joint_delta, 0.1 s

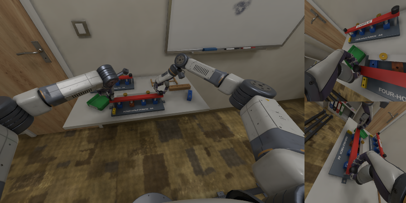R joints 83 35 -80 67 111 -69 -52, 649 -156 94, 0 0 -100, 21 98 0, 19, tips 16 29 124, 24 64 125, 6 63 125, -10 43 56, -22 42 51. L joints 86 29 -87 89 50 -95 96, 648 160 94, 1 -1 -100, -79 -62 0, 19, tips 14 -29 124, 23 -64 125, 5 -63 125, -10 -43 56, -22 -42 51. Torso joints 556. Base. Head -9 44. Camera 131 -14 516, 72 -12 -69, -16 -99 0

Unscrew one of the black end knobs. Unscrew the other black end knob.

R503392521299552303181485t499517495i498490497m500495498r500500500l501499500 L500411494376538365703485t504481494i499509497m500508497r500500500l501501500 T507 B500500500
